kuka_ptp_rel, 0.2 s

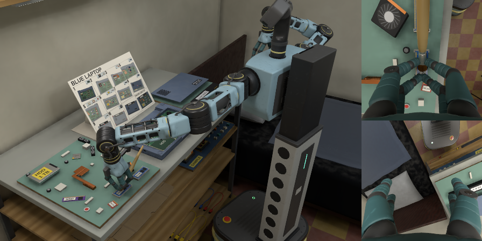R joints 113 85 -82 135 115 -110 -24, 300 -291 1043, 0 0 -100, 20 98 0, 112, tips 19 -66 131, 19 66 131, -19 66 131, -19 -66 131. L joints 84 107 -96 52 106 -89 -41, 174 734 871, 4 -17 -98, -97 -26 0, 5, tips 18 12 130, 19 -10 131, -19 -5 129, -19 5 129. Torso joints 636. Base. Camera -671 1227 1740, 62 -58 -53, -69 -73 0

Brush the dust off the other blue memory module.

R: PTP_REL {A1 -0.01, A2 0.08, A3 -0.01, A4 0.00, A5 -0.02, A6 0.00, A7 -0.08}
L: PTP_REL {A1 -0.37, A2 2.81, A3 0.89, A4 7.31, A5 -0.59, A6 0.90, A7 4.44}
L: GRIP(0.0)
